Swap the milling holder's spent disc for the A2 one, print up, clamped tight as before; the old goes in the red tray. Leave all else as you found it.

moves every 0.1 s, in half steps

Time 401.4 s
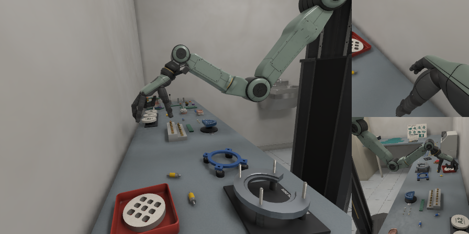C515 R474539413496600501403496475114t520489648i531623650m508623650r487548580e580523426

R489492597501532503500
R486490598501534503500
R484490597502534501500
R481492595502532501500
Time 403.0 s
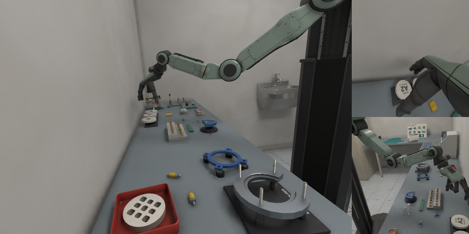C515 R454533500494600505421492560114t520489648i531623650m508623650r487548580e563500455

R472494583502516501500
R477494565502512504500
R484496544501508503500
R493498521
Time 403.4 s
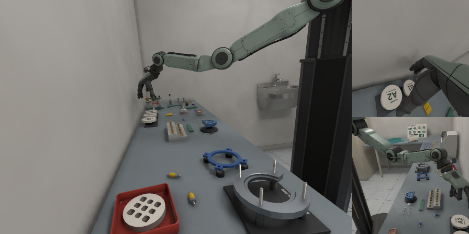C515 R449532515494600506427492568114t520489648i531623650m508623650r487548580e558486462

hold
R499500497
hold
hold
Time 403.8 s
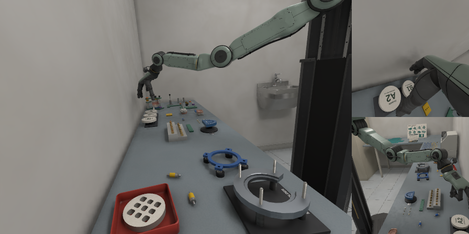C515 R449532516493600506427491568114t520489648i531623650m508623650r487548580e557485463

hold
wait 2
R500508500e500512500
R500524500e500526500
R500538500e501538498
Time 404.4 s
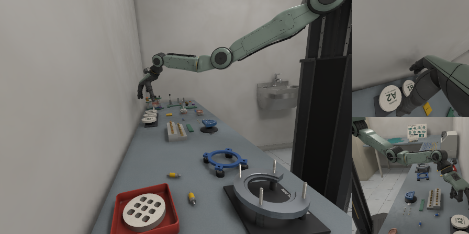C515 R449535516493600506427491568114t520489648i531623650m508623650r487548580e557488463

R500546500e501544498
R500554500e501546498
R500550500e501546498
R500544500e501546498
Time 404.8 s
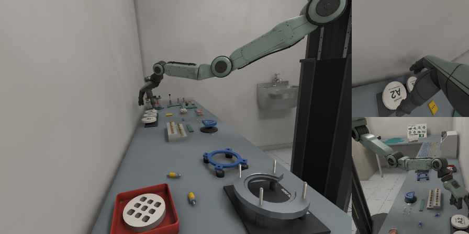C515 R449546516493600506427491568114t520489648i531623650m508623650r487548580e557498463

R500546500e501546498
R501544498e501544498
R501540498e501542498
R500536500e500540500
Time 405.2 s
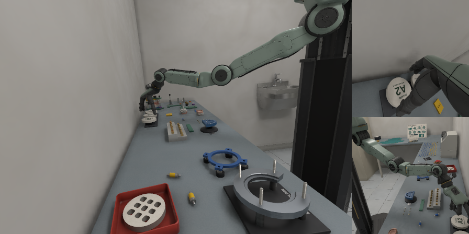C515 R449556516493600506427491568114t520489648i531623650m508623650r487548580e558508463

R500532500e500540500
R500522500e500534500
hold
hold
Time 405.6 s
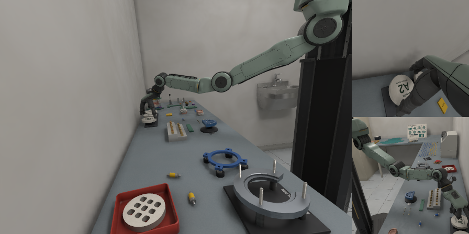C515 R449561516493600506427491568114t520489648i531623650m508623650r487548580e557514463

hold
hold
hold
R499512497
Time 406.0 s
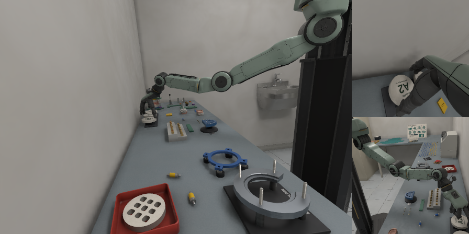C515 R449561516493600506427491568114t520489648i531623650m508623650r487548580e557514463

R499524497
R499534497
R498538499
R500526500
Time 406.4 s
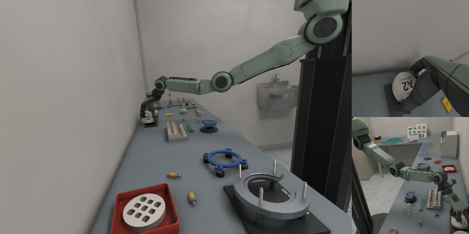C515 R449568515494600506427491568114t520489648i531623650m508623650r487548580e557514462

hold
hold
Rt500504501i500498500m500499500
Rt500507501i500494500m500495500
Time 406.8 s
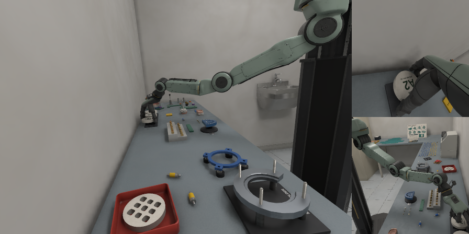C515 R449568515493600506427491568112t520491649i531621650m508623650r487548580e558515462

Rt500510500i500492500m500492500
Rt500511500i500491500m500490500
Rt500509500i500490500m500489500
Rt500497500i500496500m500495500
